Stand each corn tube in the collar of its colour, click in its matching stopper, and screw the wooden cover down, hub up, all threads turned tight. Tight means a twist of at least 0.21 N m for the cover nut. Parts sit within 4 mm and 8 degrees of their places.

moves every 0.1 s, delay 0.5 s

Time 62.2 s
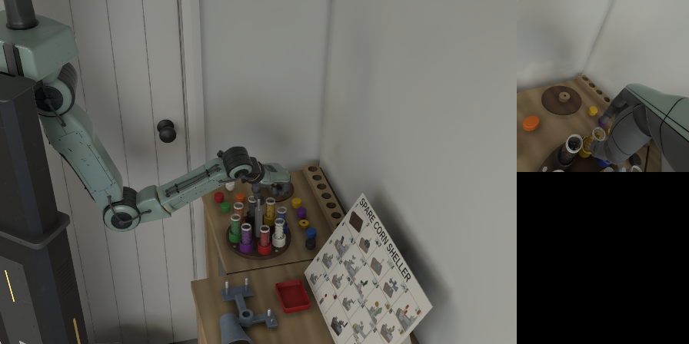C536 R511823666501599516583490555023t519527648i520586650m508552588r487548579e410806624

R473526514496505501500
R483530509498503500500
R491530504
R496522501
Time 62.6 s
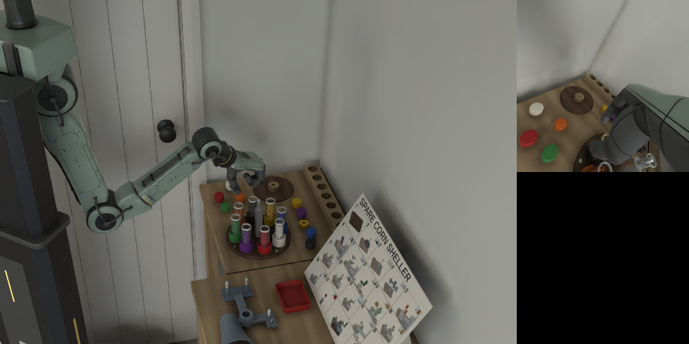C536 R492825675503600507589494545023t519527648i520586650m508552589r487548579e393810624

R499510500
hold
hold
R500506500
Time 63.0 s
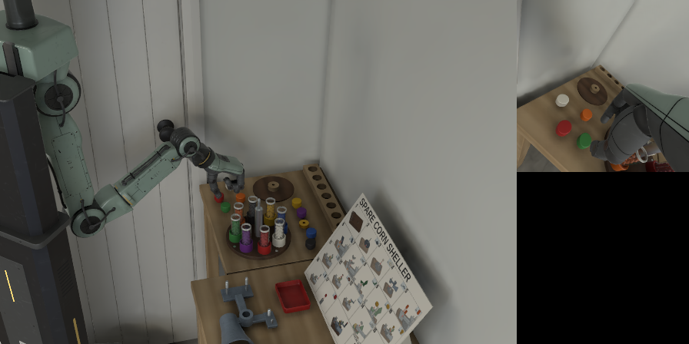C536 R481837681504600501592496539023t519527648i520586650m508552589r487548579e384810620

R500513501t500501500i500498500
R500515501t500504500i500494500
R500512500
R500507500t500504500i500494500
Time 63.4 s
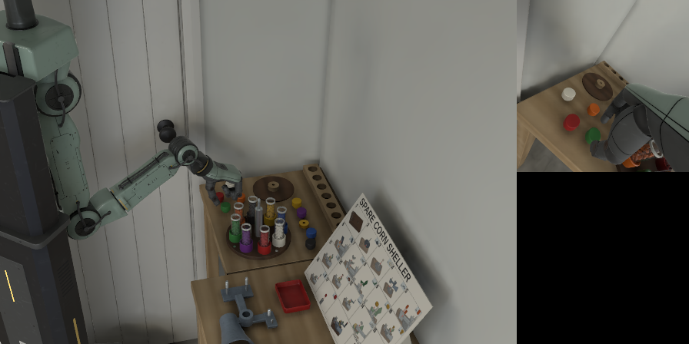C536 R481841681503600502592496539023t519527648i520586650m508552589r487548579e383810620

R500502500t500503500i501494500
Rt500503500i501494500
Rt500499500i500498499
Rt501506499i501494498m500500499r500500499
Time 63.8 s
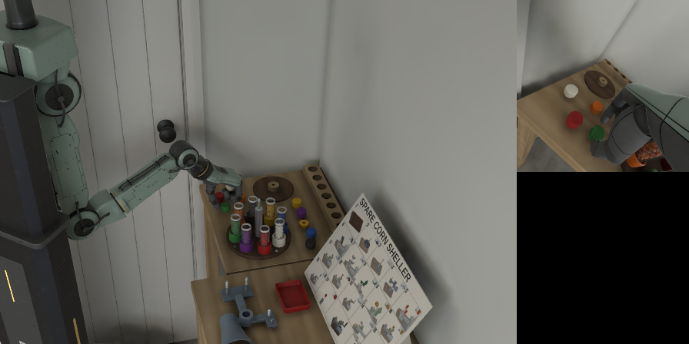C536 R481847681503600502592496539018t519530648i520581650m508552589r487548579e382811619

R500498500t501512497i501489496m500500496r500500496
R500487499t502516496i502486496
R501473497m500500496r500500496
R503462491m500500496r500500497
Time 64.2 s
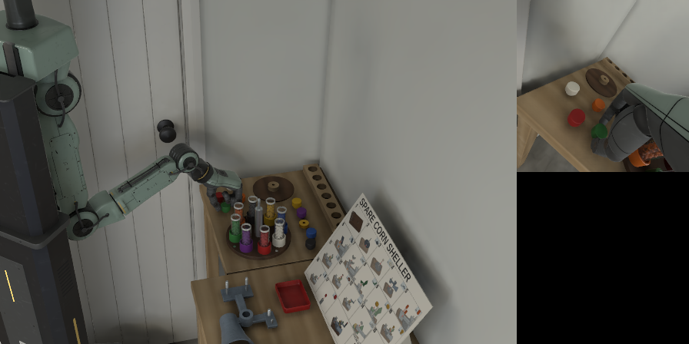C536 R481847681503600502592496539015t519531649i521577651m508552589r487548579e382811619

R504458484m500500496r500500497
R506461475500501501500i502486496m500500496r500501497
R508467467499502501500m500500496r500501497
R510475461499503500500
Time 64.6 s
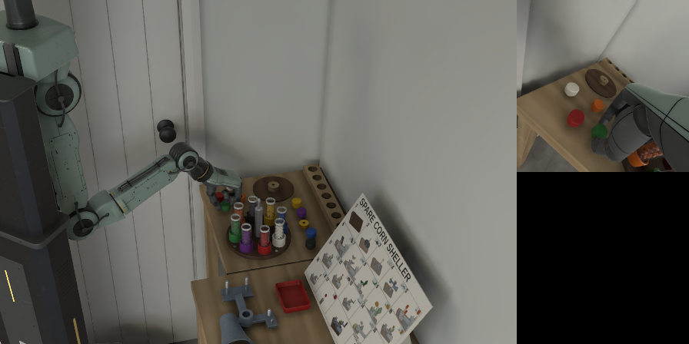C536 R481843681504600502592496539013t519532648i521576650m508552586r487548576e383811620

R511483456500503500500m500500497r500501497
R512487454500503501500
R511491456499503501500m500501497r500501498
R508503468
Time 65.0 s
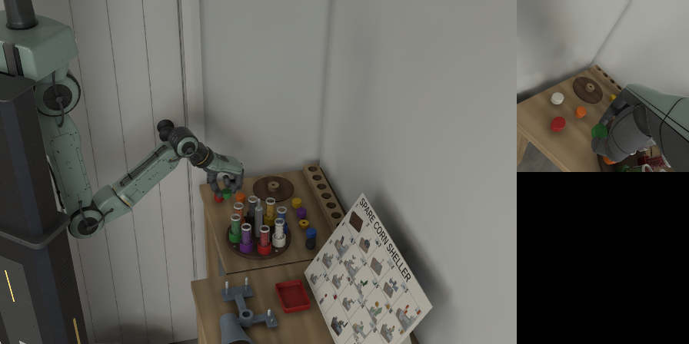C536 R483826672503600502592496538013t519532648i521576650m508553581r487549572e387810621

R505513482m500501499r499502499
R502511492
hold
hold
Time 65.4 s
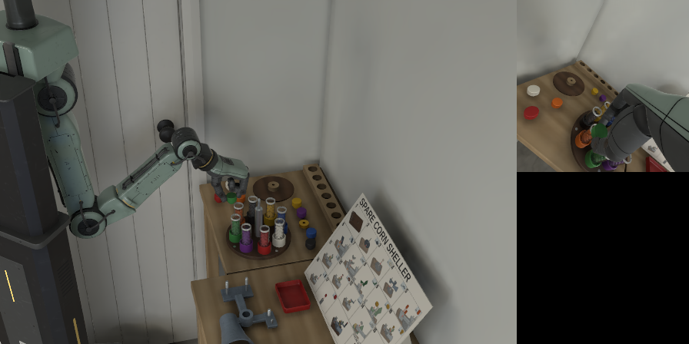C536 R488818653503600502594496534013t519532648i521576650m508553577r487550568e390810620

hold
R501502500t501507498i501493498
R501505500t500499500i500499500
R500508500i500501500
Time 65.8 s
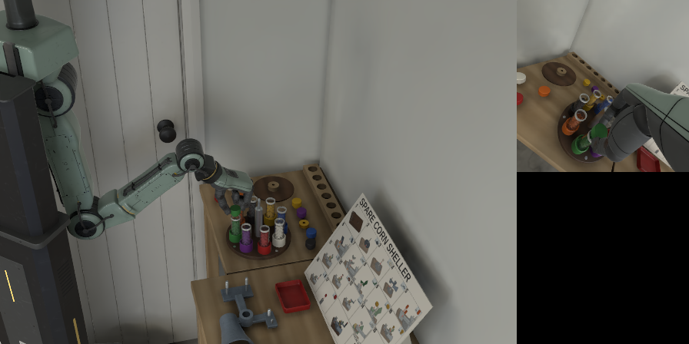C536 R490822645503600502594497533014t519532648i521576650m508554576r486552567e389810620

R500510500
R500507500t501500500i500501500
Rt500499500i500501500
Rt500495500i499505500m500500501r500500501
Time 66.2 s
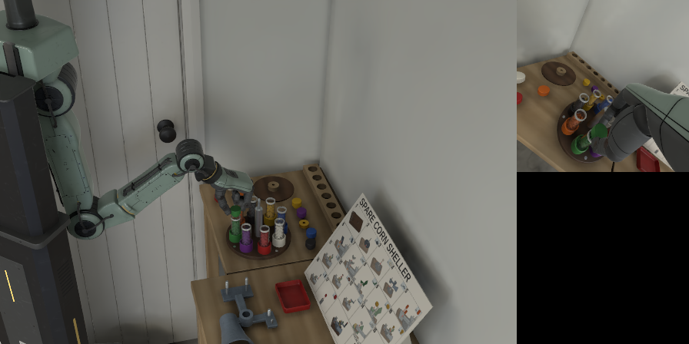C536 R490822645503600501594497533015t519532648i521576650m508554576r486552567e388810620

R500498500t500495500i499508500m500499506r500498505
R500487500i499506500m500500507r500499506
R498478499t500500501m500500507r500499506
R487484495t500501500m500500503r501499506
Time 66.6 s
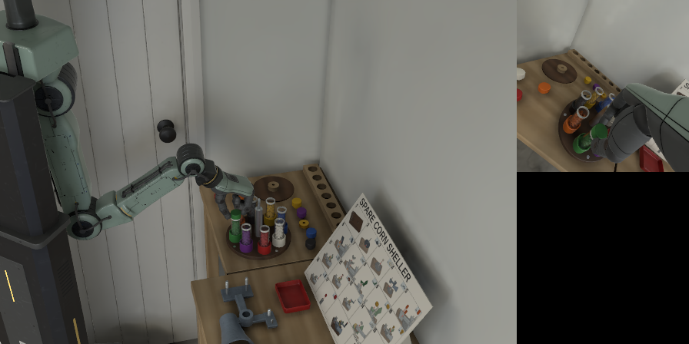C536 R490825645503600501594497533017t520530648i521578650m508554576r486552567e387810619

R476495492t500501500m500500503r501498505
R480503494m500500503r500498504
R491507498
R499513500m500500503
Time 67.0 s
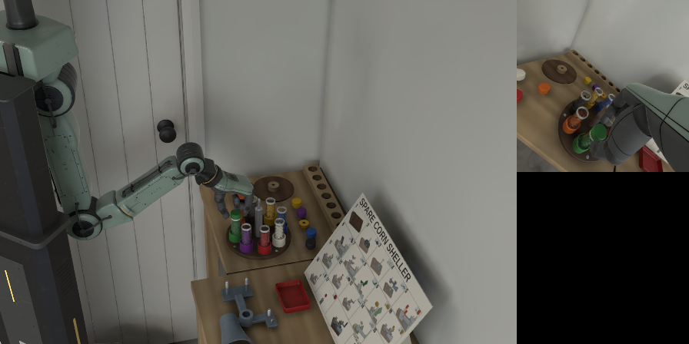C536 R490822645503600501594497533025t519526648i520586650m508553582r486551573e389810620

R502517500r500500501
R500515499m500500502
hold
R500513500i499503501
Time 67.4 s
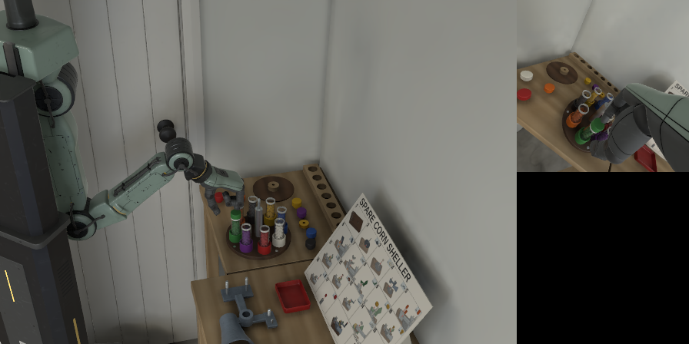C536 R482820643503600501594496533024t519527648i519586650m508553586r486548579e382811619

hold
R500511500i499504502
R499502500i499506502
R499493501i499506502
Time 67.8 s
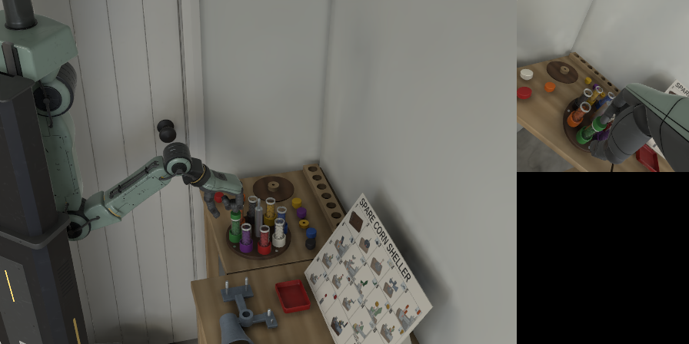C536 R483822643506600502594494533023t519527648i520584649m508553589r486548580e379810618

R500490511499498502500
R497493522499495501500i500499500
R494504533500492500500i500498499
R494515542500490500500
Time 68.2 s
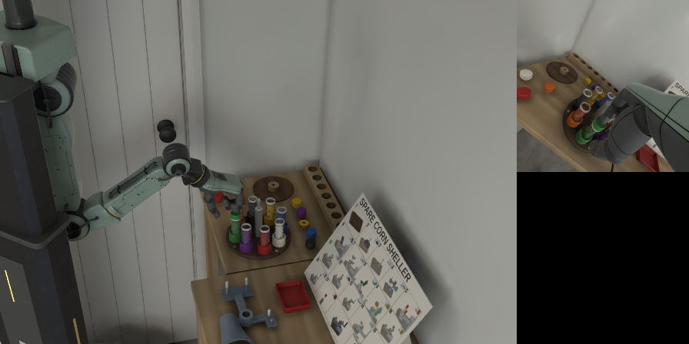C536 R483822643506600502594494533023t519527648i520583649m508553589r486548580e380811618

R494520546500489501500i500499499
R494520546501489500500
R493520545501489500500
R493520545501489500500
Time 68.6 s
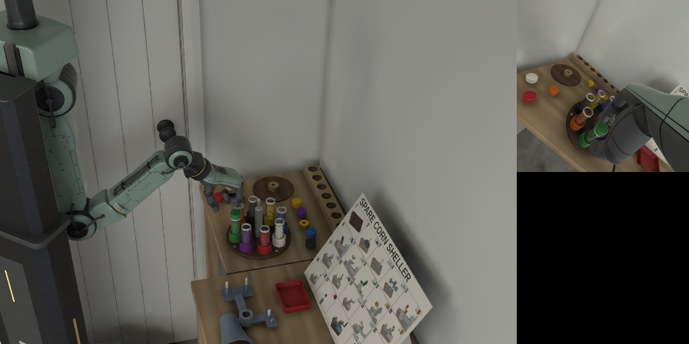C536 R481820652504600501592496540024t519527648i519587651m508553589r486548580e383811619

R493520546501489500500
R493521545501490500500
R495520535502492500500
R497518524502494500500
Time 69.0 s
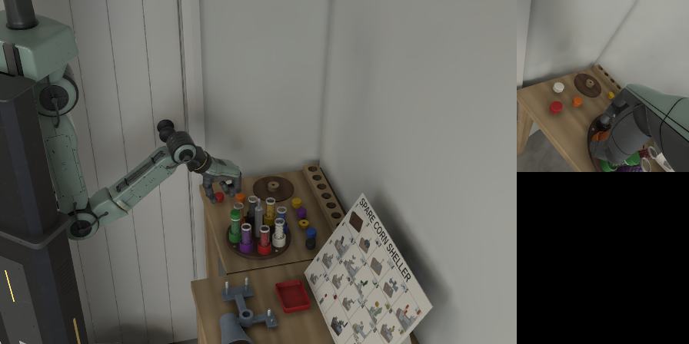C536 R479828669503600501585497553024t519527648i520586650m508553589r486548580e384811620

R498510512
R499503503
hold
hold
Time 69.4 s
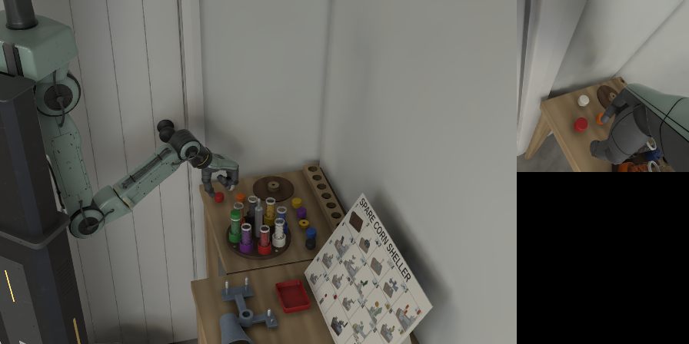C536 R475837689502600501576498565024t519527648i520586650m508553589r486548580e387810622

R500506500
R500513500t500501500
R500515500t500504500i500497500
R500514500
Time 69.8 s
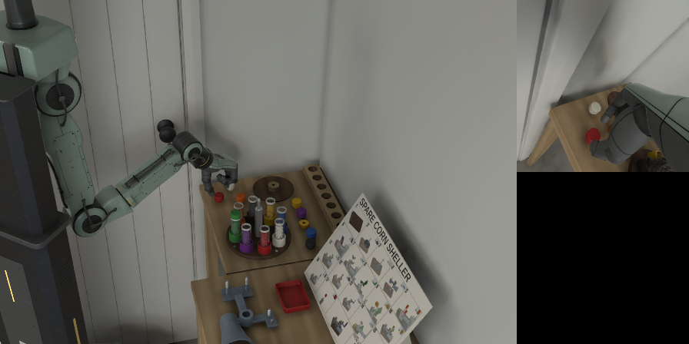C536 R475841694502600502573497568024t519527648i520586650m508553589r486548580e387810622

R500508500t500504500i500497500
Rt500503500i501497500
Rt500503500i501497500
Rt500503500i500497500
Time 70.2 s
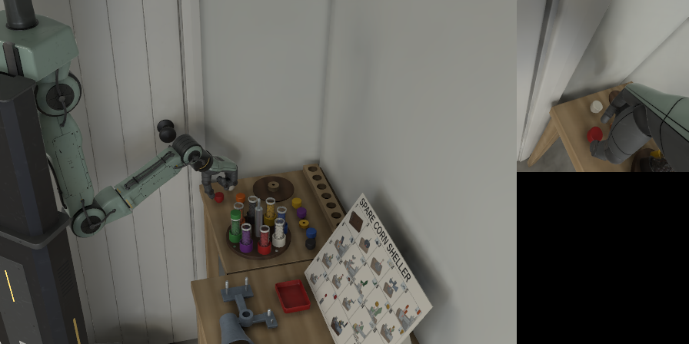C536 R475844694502600503573497568024t520527648i520586650m508553589r486548580e386810622

Rt500503500i500497500
R500497499t500504500i500497500
R501484498t500502499
R502469495t500508498i501492498m500500497r500501497
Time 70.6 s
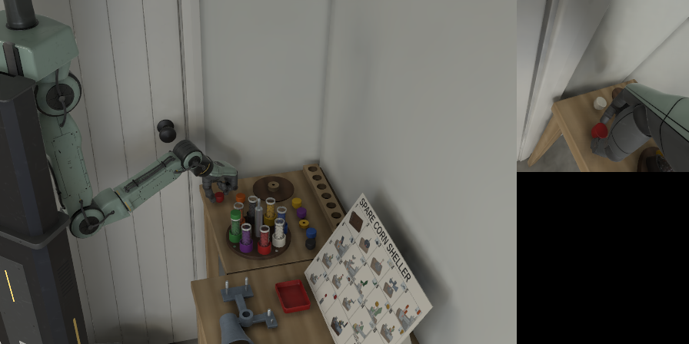C536 R475847694502600503573497568017t520532648i520582650m508553589r486548580e385810621

R505460484500502500500t501513496i502487496m500500496r500500496
R508460472499505500500i502487496
R511468461499508500500t501514497i502487497m500500496r500500497
R513476454500510500500m500500496r500500497
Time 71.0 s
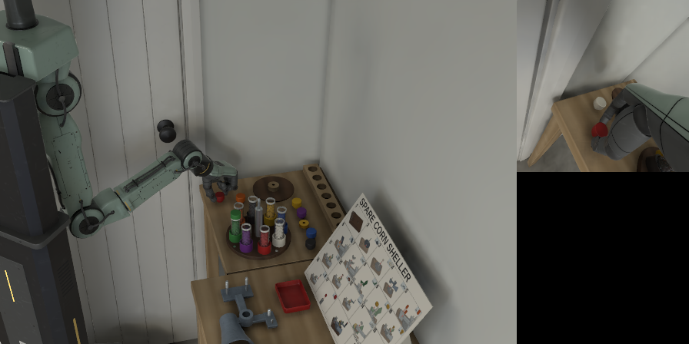C536 R475846693502600503573497568014t520534649i520581650m508553589r486548580e386810621

R514482450500511501500m500500496r500500497
R514484450499511501500m500500496r500501497
R516484450499510500500m500500496r500501497
R518484451499510500500
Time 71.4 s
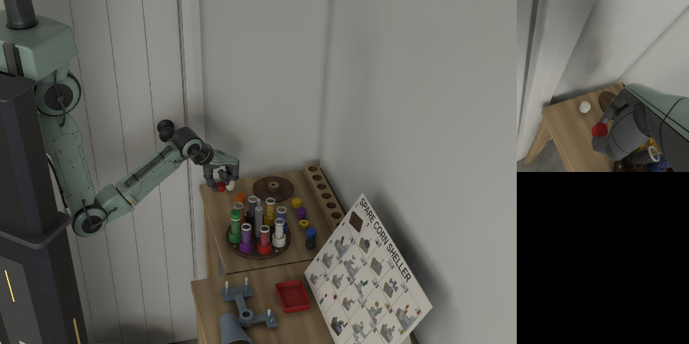C536 R478829684503600503577496564012t520535648i521579649m508553585r486548576e388810622

R523484453499511500500m500501497r500501497
R529484457499511500500
R536485463499510500500
R541487468499509500500r500502498
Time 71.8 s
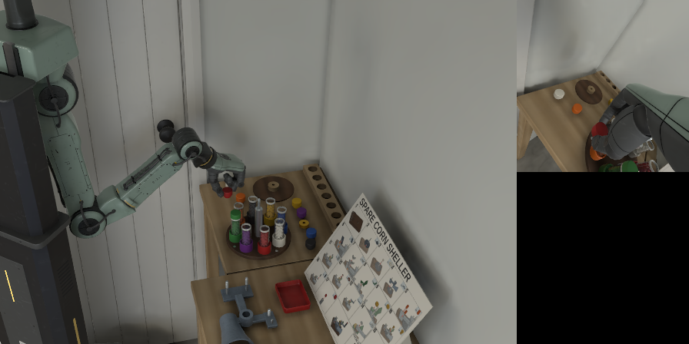C536 R484821663503600503586496551012t520535648i521579650m508553580r486549572e389810621

R538499475499508500500
R530513482499507500500
R518523491
R506526497
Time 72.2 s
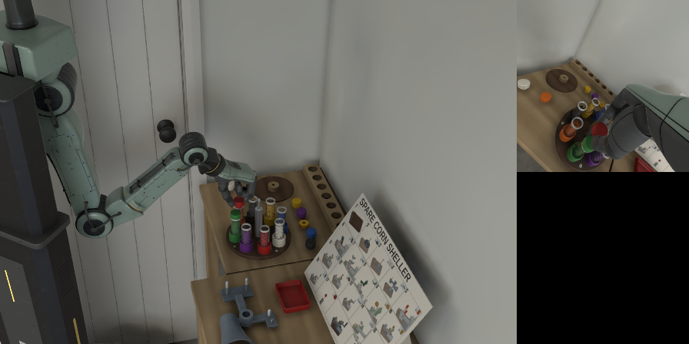C536 R495814643504600502593496537012t520535648i521579650m508554576r486550569e401809620

R500518500
R500507500
hold
hold
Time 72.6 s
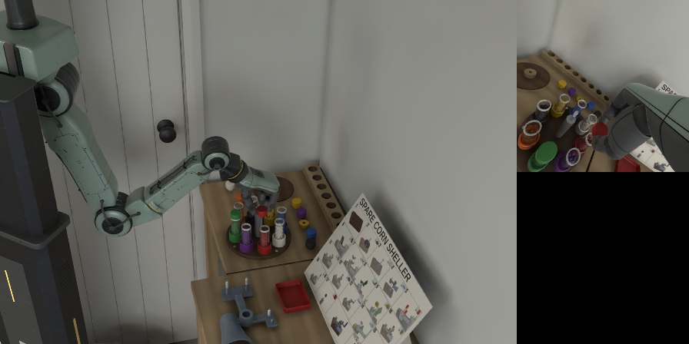C536 R510815633503600501596497526012t520536648i521579650m508554576r486552567e409807619

R498502500t501510497i501490497
R497505499t500503499i500496499
R498508499t500499500i500501500
R499510500
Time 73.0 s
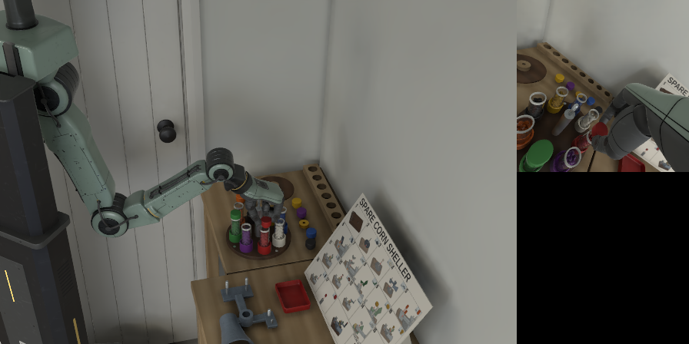C536 R511822633503600501596496526012t520535648i521579650m508554576r486552567e406807619

R500507500i500501500
Rt500499500i500501500
Rt500497500i500503500
R500498500t500492500i499506500m500499504r500498504
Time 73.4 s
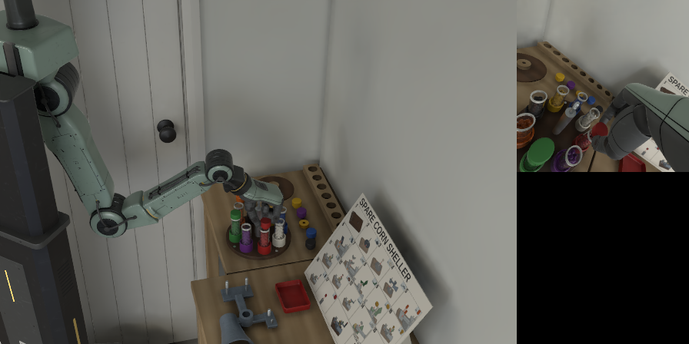C536 R510824632503600501596496526014t520534648i520580650m508554576r486552567e405808619

R500487500t500494500i499504500m500500507r500499506
R502477501i499501500m500500507r500499506
R514483504i500499500m499500507r500499506
R525495507m499498505r500499505
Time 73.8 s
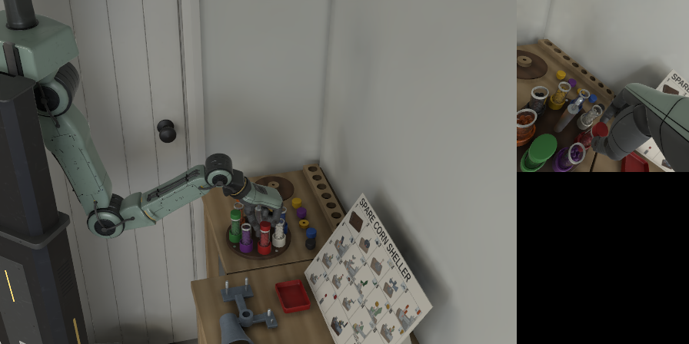C536 R510825632504600501596496526017t520533649i520582650m508554576r486552567e404808619

R520503506m500499505r500498505
R508507502m500500503
R500512500
R498515499r500500501
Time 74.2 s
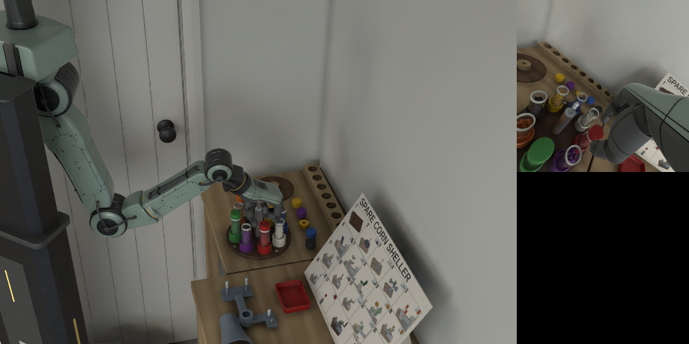C536 R511819633504600501596496526024t519527649i519586650m508554583r486551573e409807619

R498516499m500500501
hold
Rt500496502
hold
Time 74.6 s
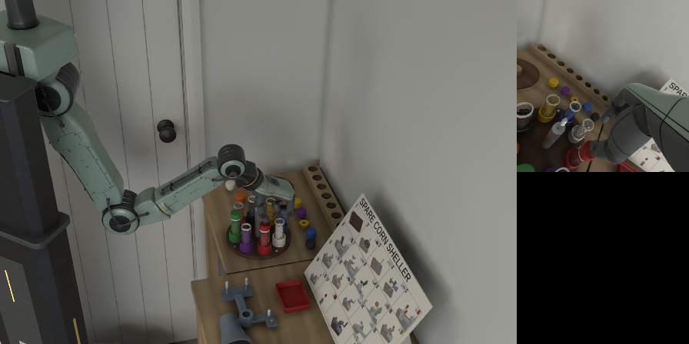C536 R518821634504600501596496526023t520527648i520586650m508552589r486548579e413805619

R499513500t499496502
R499504500
R501495501t499495501
R510491502500501498500t499495501
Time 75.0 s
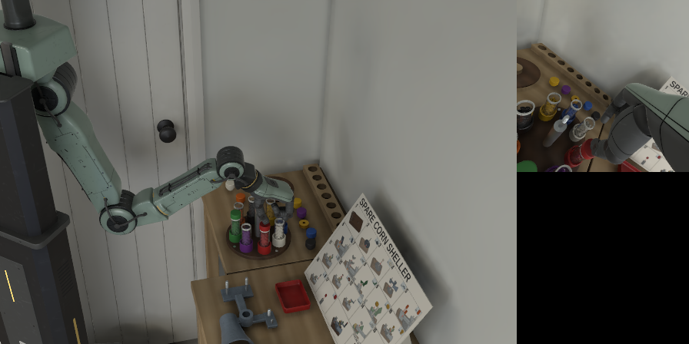C536 R518821634503600501596497526021t520529648i520586650m508552589r486549580e413805619

R520492503500502499500t500499500
R531503505500503499500t501501499
R539515507500503499500t501502499
R541522507500503499500
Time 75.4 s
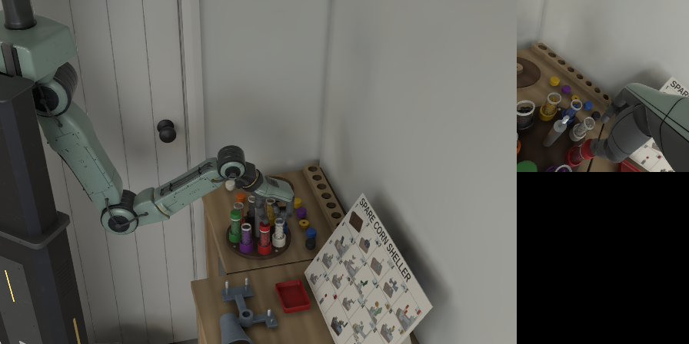C536 R518820634502600501596498526024t519526649i520586650m508552589r486549580e414805619

R538525506500503499500t500501500
R527528505
R516529503500501499500
R509528501
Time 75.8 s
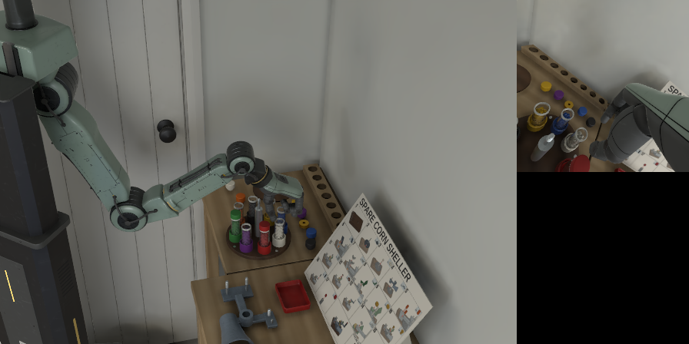C536 R531822637503600501597497523024t520526649i520586650m508552589r486549580e423802621

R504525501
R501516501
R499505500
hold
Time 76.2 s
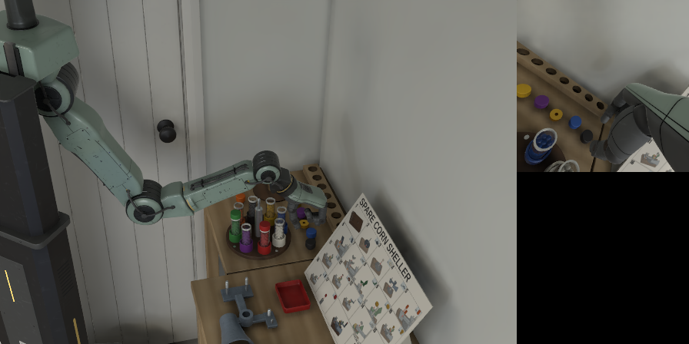C536 R544834639502600501598498520024t520527649i520586650m508552589r486549580e430798622

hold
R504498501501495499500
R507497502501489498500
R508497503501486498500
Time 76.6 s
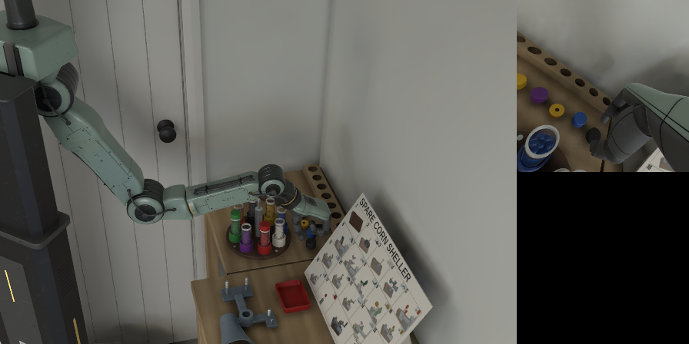C536 R545841639503600501598497520024t520527649i520586650m508552589r486549580e430798622

R509498503501484498500
R510498503501483498500
R509498503501483498500
R509498502501484498500
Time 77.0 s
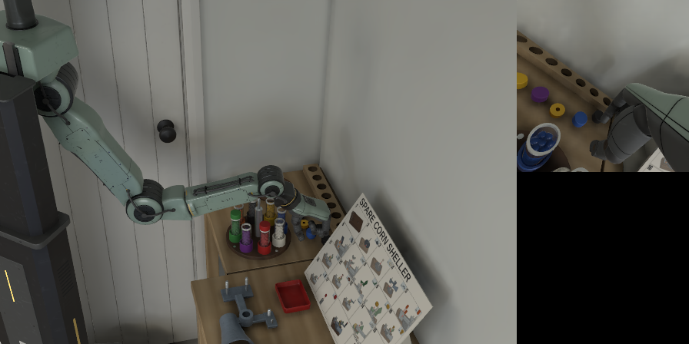C536 R546840639504600501597496525024t520527649i520586650m508552589r486549580e431797621

R509499503501484499500
R507503502501487499500
R505505501501491499500
R502504501501495499500
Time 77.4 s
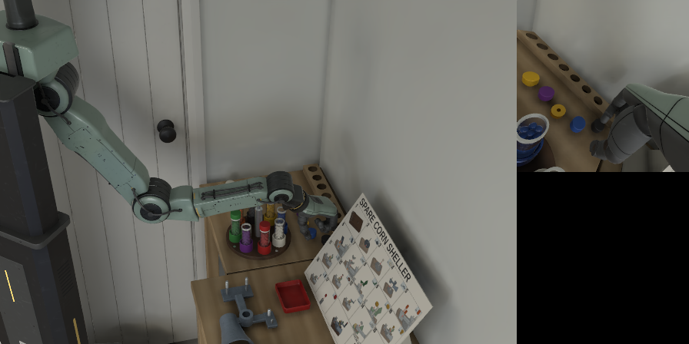C536 R550839641507600504587493548024t520527649i520586650m508552589r486549580e438794619

hold
hold
R501498501498495500500
R502497502497490499500
